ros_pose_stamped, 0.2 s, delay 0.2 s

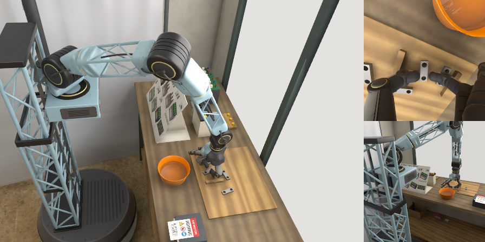R 660 -248 28, -2 5 -100, -34 94 6, 18, tips 0 -22 158, 30 124 157, 0 20 160, -30 125 157. Base. Camera 257 -1061 1168, 20 70 -68, 98 -21 8
pose: {position: {x: 0.6602, y: -0.2475, z: 0.0282}, orientation: {x: 0.175, y: -0.984, z: -0.028, w: 0.006}}
gripper: {position: 0.0185}
thumb: {thumb_x: 0.0000, thumb_y: -0.0220, thumb_z: 0.1576}
index: {index_x: 0.0303, index_y: 0.1243, index_z: 0.1571}
middle: {middle_x: 0.0000, middle_y: 0.0198, middle_z: 0.1598}
ring: {ring_x: -0.0303, ring_y: 0.1247, ring_z: 0.1571}
base: {forward: 0.0000, left: 0.0000, turn_left: 0.000}

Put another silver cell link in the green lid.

pose: {position: {x: 0.6597, y: -0.2477, z: 0.0216}, orientation: {x: 0.175, y: -0.984, z: -0.028, w: 0.006}}
gripper: {position: 0.0187}
thumb: {thumb_x: 0.0000, thumb_y: -0.0212, thumb_z: 0.1576}
index: {index_x: 0.0303, index_y: 0.1241, index_z: 0.1577}
middle: {middle_x: 0.0000, middle_y: 0.0190, middle_z: 0.1596}
ring: {ring_x: -0.0303, ring_y: 0.1240, ring_z: 0.1574}
